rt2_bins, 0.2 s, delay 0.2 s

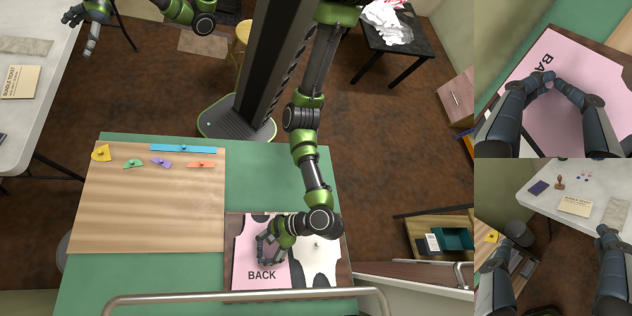R 569 -309 212, 77 -14 -62, -17 -98 0, 126, tips 0 -75 146, 12 74 147, -12 74 147. L 579 570 50, 69 19 -70, -13 -92 -37, 0, tips 0 9 144, 12 -5 145, -12 -13 146. Base. Camera 695 418 766, -37 -17 -91, -71 69 15

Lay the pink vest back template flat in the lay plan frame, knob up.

0 128 128 128 128 128 128 0 128 128 128 128 128 128 128 128 128 130 129 127 128 128 128 255 128 128 128 128 128 128 128 128 128 128 128 128
